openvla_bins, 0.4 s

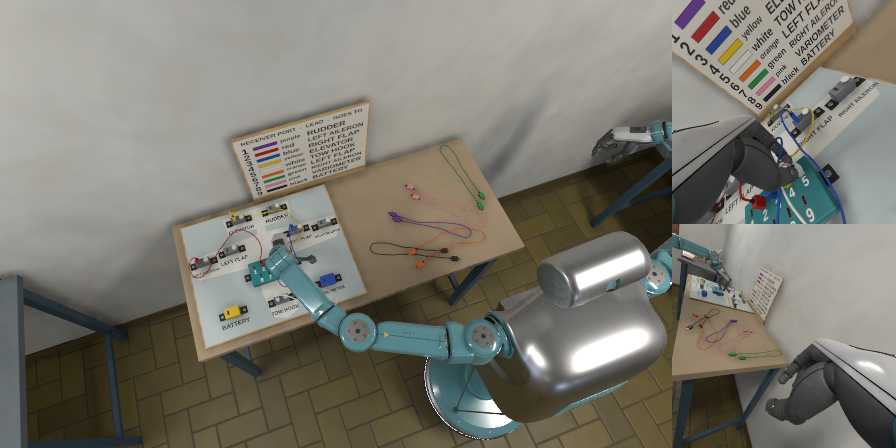R 827 -211 1317, -26 53 80, -85 -52 7, 15, tips 15 26 124, 15 68 125, 6 44 74. L -166 96 1384, 2 43 90, 33 85 -41, 0, tips 15 -37 124, 16 -58 125, 7 -44 72. Base. Camera 1356, -2 -43 -90

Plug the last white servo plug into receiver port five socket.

128 128 128 128 128 128 39 128 128 128 128 128 128 128 128 128 128 126 123 128 128 128 41 129 132 128 128 125 128 128 128 129 128 128 128
